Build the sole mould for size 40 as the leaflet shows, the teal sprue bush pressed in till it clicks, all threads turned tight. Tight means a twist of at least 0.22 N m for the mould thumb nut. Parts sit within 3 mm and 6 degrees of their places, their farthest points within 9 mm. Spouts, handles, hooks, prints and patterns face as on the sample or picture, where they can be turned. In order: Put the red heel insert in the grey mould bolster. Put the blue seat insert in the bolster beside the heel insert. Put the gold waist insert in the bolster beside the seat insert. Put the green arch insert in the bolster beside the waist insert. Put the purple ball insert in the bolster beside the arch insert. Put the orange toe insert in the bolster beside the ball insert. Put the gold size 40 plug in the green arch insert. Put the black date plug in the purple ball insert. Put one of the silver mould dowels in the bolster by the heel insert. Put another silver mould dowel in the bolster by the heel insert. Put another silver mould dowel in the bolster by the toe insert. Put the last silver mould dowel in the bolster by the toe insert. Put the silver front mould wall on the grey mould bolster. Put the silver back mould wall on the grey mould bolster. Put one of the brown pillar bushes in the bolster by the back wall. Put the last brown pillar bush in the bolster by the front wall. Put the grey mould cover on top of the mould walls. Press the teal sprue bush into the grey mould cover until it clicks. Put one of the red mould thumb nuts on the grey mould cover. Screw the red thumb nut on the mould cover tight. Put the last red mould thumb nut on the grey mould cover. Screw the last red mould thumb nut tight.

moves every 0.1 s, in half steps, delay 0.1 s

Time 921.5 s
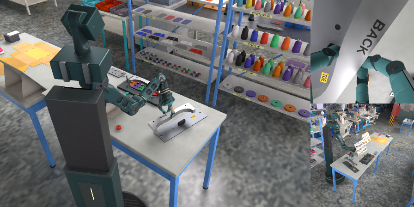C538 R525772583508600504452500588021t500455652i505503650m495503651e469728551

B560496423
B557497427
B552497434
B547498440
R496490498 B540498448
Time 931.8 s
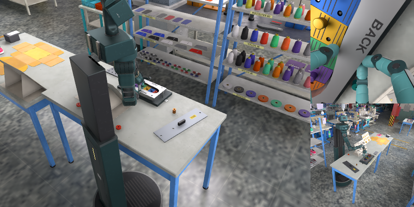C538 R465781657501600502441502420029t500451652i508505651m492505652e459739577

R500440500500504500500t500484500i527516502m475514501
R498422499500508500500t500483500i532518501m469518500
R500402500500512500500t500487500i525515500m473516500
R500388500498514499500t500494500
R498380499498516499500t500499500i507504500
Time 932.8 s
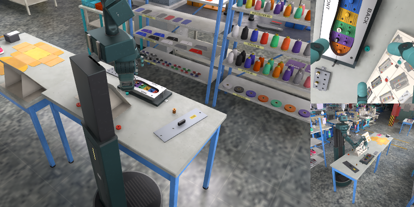C538 R460729660504599510426510434097t500436652i546527653m454527652e451724602

R436402533522506487500t500505500
R425410526521510489500t500505500
R418412522521516491500t500504500
R415414518523522492500t500504500
R405428516524528494500t500504500
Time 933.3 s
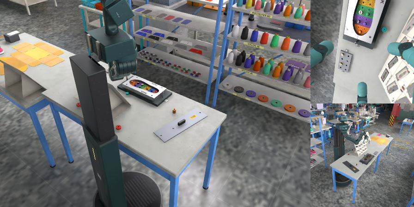C538 R441704668516595528421529447093t500442652i546527653m454527652e432710609

R396446517526530499500t500504500
R389472525529530507500
R388494533533528515500
R391512541534524524500
R394520546534518535500
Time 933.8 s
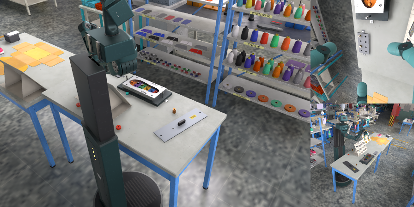C538 R412698676518586548408532478090t500446652i546527653m454527652e415699606

R394524544529512546500
R393526537526510555500
R389526530519510566500
R387526520513512572500
R385522508503516579500
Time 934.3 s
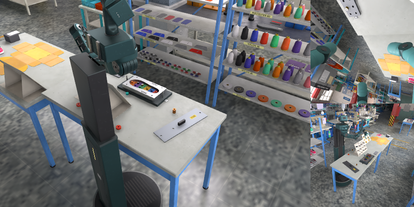C538 R382704685484575564401486493090t500446652i546527653m454527652e410695605

R387520498495522584500
R392516485485528587500
R397516472475532585500
R408514461464538580500
R417516454455540575500
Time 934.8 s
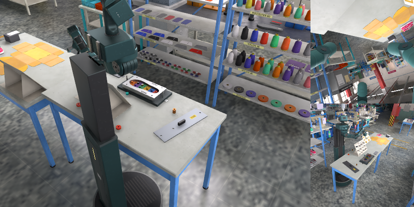C538 R354708680453560564438425525090t500446652i546527653m454527652e408693605

R430516444446544567500
R440520435439546558500
R452522425432546548500
R464526417426546540500
R476530409423546528500
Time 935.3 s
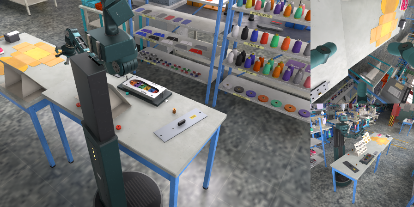C538 R338714663448568552498439579090t500446652i546527653m454527652e408694604

R488536401421546516500
R504540396422544506500
R517546397426544497500
R533552401438544488500
R545558408449542482500
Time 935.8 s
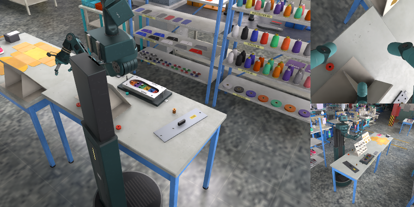C538 R340726636462591519538497592090t500446652i546527653m454527652e410704599

R555566414459542478500
R563568422469542475500
R569568428479542472500
R572566432483542472500
R577566436487544473500
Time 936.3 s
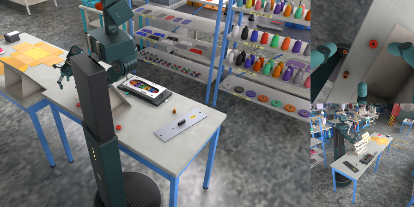C538 R358744615488599503571506570090t500446652i546527653m454527652e418722586

R580564439491550475500
R577564440493568484500
R570562442498582495500
R568560447500582500500
R564554452500572500500
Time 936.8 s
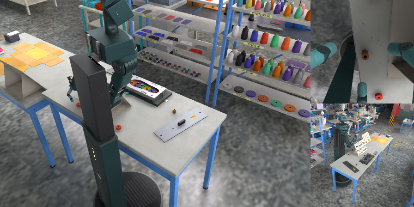C538 R378761599500600501599500515090t500446652i546527653m454527652e437740566

R551542464500552500500
R533530476500532500500
R515516489501516498500
hold
R500500500
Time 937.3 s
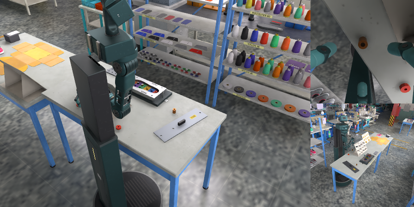C538 R386767594500600501599500487090t500446652i546527653m454527652e447744556

hold
hold
hold
R500502500
hold
hold
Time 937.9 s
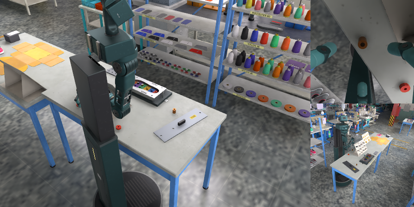C538 R386768594500600501599500487090t500446652i546527653m454527652e447744556

hold
R500506500t500506500i495497500m505497500
R501514503t500511500i490494500m510494500
R501524503t500512500i490494500m511494500
R501530503499500502500t500512500i490494500m510494500
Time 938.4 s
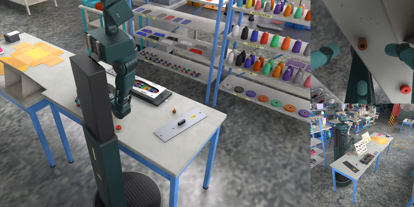C538 R386770594500600501599500487072t500456653i539522653m461522652e448744555

R499534502t500512500i489494500m510494500
R499534502t500512500i489494500m510494500
R502534501498500499500t500511500i489494500m510494500
R502532501t500503499i496498499m503498499
R499530502t500507498i491495497m509495497
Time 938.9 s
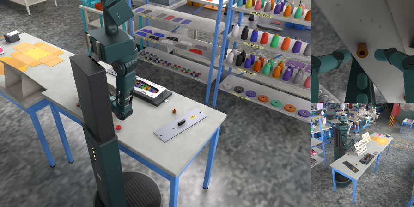C538 R386779594500600500599500487041t500472652i525514653m474515652e451745553

R500528500t500502500i498499500m503498500
R500524500t500504499i495497498m504498499
R500522500t500499501i501501501m498501502
R500520500t500501500i498499500m501499500
R500518500t500506498i493496497m508496497
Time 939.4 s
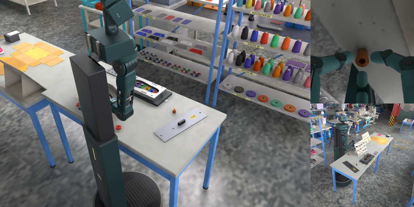C538 R386786594500600500599500487034t500474652i521512652m477513652e453745552

R500512500t500501500i499499500m502499500
Rt500498501i503502501m498501501
hold
hold
Rt500504501i497498501m503498501
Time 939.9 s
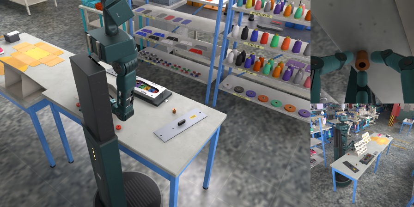C538 R386787594500600500599500487034t500474652i522513652m478513652e453745552

Rt500505500i497498500
Rt500505500i496498500
Rt500506500i496498500m505497500
Rt500505500i496498500m505497500
Rt500505500i496498500m505497500
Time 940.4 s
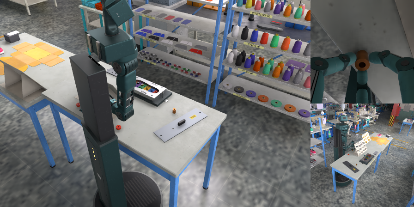C538 R386787594500600500599500487022t500482653i517510653m483510653e453745552

Rt500501499i499500500m502499499
Rt500506497i493496497m508496496
Rt500511495i487493493m514492492
Rt500514493i483490490m517490490
Ri484491491
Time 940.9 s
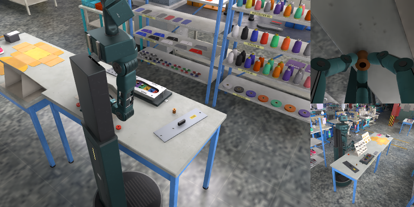C538 R386787594500600500599500487018t500483652i516509652m485509652e453745552

hold
hold
hold
R500492500
R500480500
R500466500
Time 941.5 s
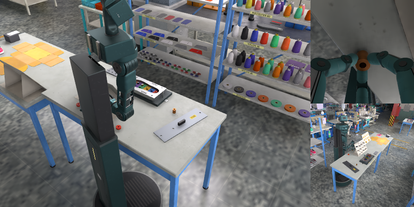C538 R386786594500600500599500487018t500484652i516509652m485509652e453745552

R500452500
R500434500
R500410500
R496392505
R494384510
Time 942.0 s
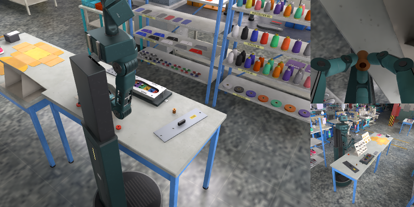C538 R385766595500600500599500487018t500484652i516509652m485509652e446744557

R481392531498504499500
R462412558498508499500
R448442578500510500500
R445470586500510500500
R452490573500508500500
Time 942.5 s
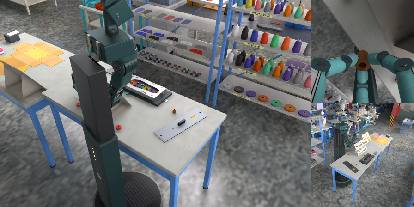C538 R376747610500600499598500481018t500484652i516509652m485509652e429734575

R467498551500506500500
R480500529
hold
R499500502
R501500498502500501500
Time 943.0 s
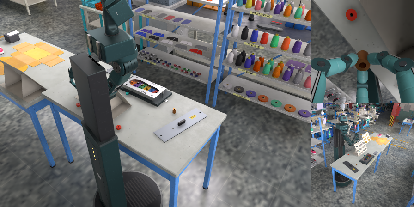C538 R371746617500600499598500478018t500484652i516509652m485509652e425730579

hold
hold
B497500504
B490500516
B479499534
